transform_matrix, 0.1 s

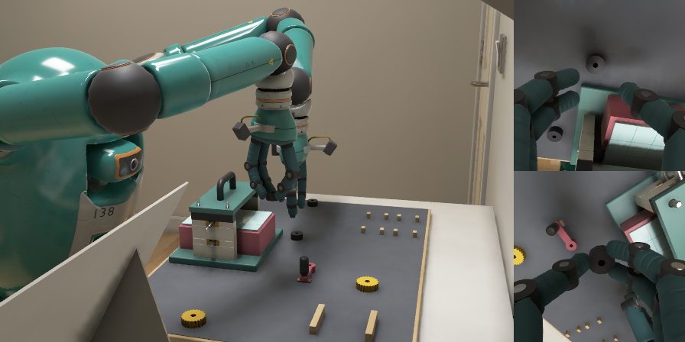R 478 5 961, -2 1 -100, -94 34 2, 14, tips 0 -16 145, 12 14 146, -12 15 146. L 458 150 886, 1 0 -100, 27 -96 0, 35, tips 0 27 146, 12 -26 147, -12 -26 147. Base. Camera 898 -932 1285, -42 87 -27, 90 43 -2
right matrix: -0.343 -0.939 -0.022 0.478 -0.939 0.343 0.005 0.005 0.003 0.022 -1.000 0.961; gripper: 0.014; thumb: 0.000 -0.016 0.145; index: 0.012 0.014 0.146; middle: -0.012 0.015 0.146
left matrix: 0.962 0.273 0.005 0.458 0.273 -0.962 0.002 0.150 0.005 -0.001 -1.000 0.886; gripper: 0.035; thumb: 0.000 0.027 0.146; index: 0.012 -0.026 0.147; middle: -0.012 -0.026 0.147
base: 0.000 0.000 0.000

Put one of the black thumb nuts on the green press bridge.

right matrix: -0.182 -0.983 -0.030 0.461 -0.983 0.182 0.001 0.004 0.005 0.030 -1.000 0.973; gripper: 0.000; thumb: 0.000 0.001 0.137; index: 0.012 0.001 0.141; middle: -0.012 0.001 0.141
left matrix: 0.962 0.273 0.005 0.458 0.273 -0.962 0.003 0.150 0.006 -0.001 -1.000 0.886
